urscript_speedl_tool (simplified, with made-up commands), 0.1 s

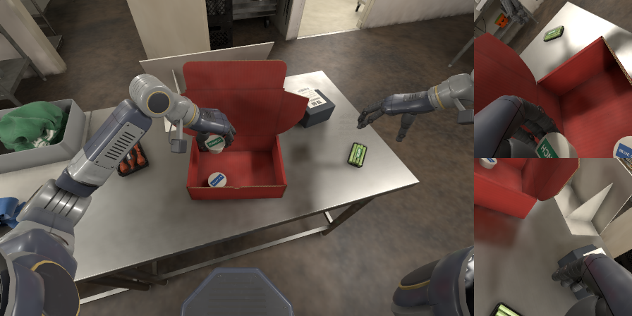R 421 460 417, 0 100 0, -87 0 50, 93, tips 15 -7 124, 20 100 126, 4 100 125, -12 101 122, -28 101 104. L -59 469 372, -4 99 13, -96 0 -28, 45, tips 15 -13 125, 21 -72 125, 4 -74 125, -13 -69 122, -28 -69 110. Base. Head 0 55. Camera 605, 0 82 57, 100 0 0

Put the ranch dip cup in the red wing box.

right: speedl(in_tool([0.000, 0.000, 0.000, 0.00, 0.00, 0.00]), a=5)
right: rq_move(9)
right: set_thumb([0.000, 0.000, 0.000])
right: set_index([0.000, 0.000, 0.000])
right: set_middle([0.000, 0.000, 0.000])
right: set_ring([0.000, 0.000, 0.000])
right: set_little([0.000, 0.000, 0.000])
left: speedl(in_tool([0.015, 0.000, 0.107, 0.00, 0.00, 0.00]), a=5)
left: rq_move(176)
left: set_thumb([0.000, 0.000, 0.000])
left: set_index([0.000, 0.000, 0.000])
left: set_middle([0.000, 0.000, 0.000])
left: set_ring([0.000, 0.000, 0.000])
left: set_little([0.000, 0.000, 0.000])
set_base([0.000, 0.000, 0.00])
set_head([0.00, 0.00])
